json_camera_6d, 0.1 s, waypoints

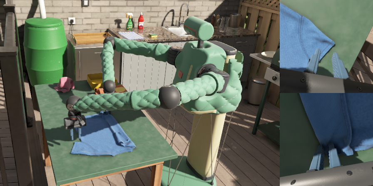R -224 140 2059, -7 90 44, -91 12 -40, 13. L -357 243 1610, -6 90 44, -91 13 -39, 29. Base. Camera 1856, 7 -90 -44
{"right": {"position": [-0.224, 0.140, 2.059], "rotation": [0.410, 0.427, -0.806, -0.910, 0.123, -0.397], "gripper": 0.013}, "left": {"position": [-0.357, 0.243, 1.610], "rotation": [0.411, 0.426, -0.806, -0.910, 0.132, -0.394], "gripper": 0.029}, "base": [0.000, 0.000, 0.000]}

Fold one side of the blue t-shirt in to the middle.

{"right": {"position": [-0.229, 0.100, 2.032], "rotation": [0.411, 0.429, -0.805, -0.910, 0.133, -0.394], "gripper": 0.015}, "left": {"position": [-0.357, 0.243, 1.610], "rotation": [0.416, 0.423, -0.805, -0.908, 0.137, -0.396], "gripper": 0.029}, "base": [0.000, 0.000, 0.001]}
